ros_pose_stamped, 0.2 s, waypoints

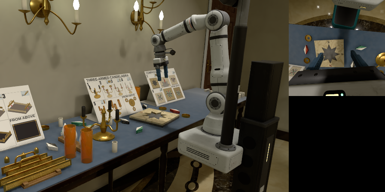R 446 16 1088, -13 -12 -98, -29 96 -8, 84. Base. Camera -589 1166 1333, 70 -68 -23, -69 -73 4
pose: {position: {x: 0.4461, y: 0.0160, z: 1.0880}, orientation: {x: 0.141, y: -0.986, z: 0.051, w: 0.074}}
gripper: {position: 0.0840}
base: {forward: 0.0000, left: 0.0000, turn_left: 0.000}

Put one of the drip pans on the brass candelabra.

pose: {position: {x: 0.4407, y: -0.0099, z: 1.0692}, orientation: {x: -0.046, y: -0.996, z: 0.034, w: 0.070}}
